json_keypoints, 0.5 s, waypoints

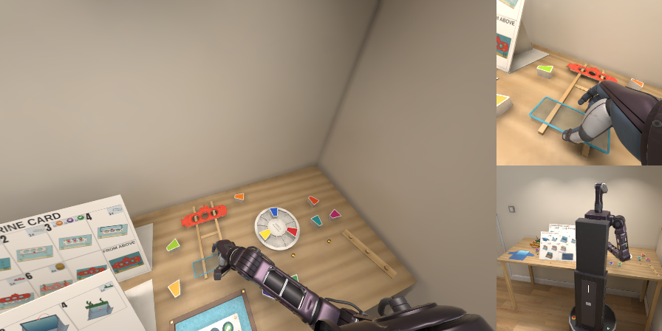R 360 50 40, -7 45 -89, 99 14 0, 35, tips 13 6 105, 13 72 106, 5 37 62, -8 34 56, -18 33 50. Base. Camera 129 -18 724, 68 -14 -71, -21 -98 0
{"arm": {"points": [367.5, -3.7, 146.5, 332.2, 46.5, 39.7, 387.1, 54.4, 39.7], "thumb": [12.7, 6.3, 104.8], "index": [12.6, 72.0, 105.6], "middle": [5.4, 36.7, 62.3], "ring": [-8.0, 33.8, 55.8], "little": [-18.0, 32.9, 50.0]}, "base": [0.0, 0.0, 0.000]}

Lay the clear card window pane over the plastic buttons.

{"arm": {"points": [369.6, -2.2, 130.9, 335.2, 48.0, 24.0, 388.8, 55.7, 24.1], "thumb": [12.8, 8.3, 104.8], "index": [12.6, 70.1, 105.6], "middle": [5.5, 36.8, 61.6], "ring": [-8.1, 33.8, 55.3], "little": [-17.6, 32.9, 49.8]}, "base": [-0.5, -0.2, 0.000]}
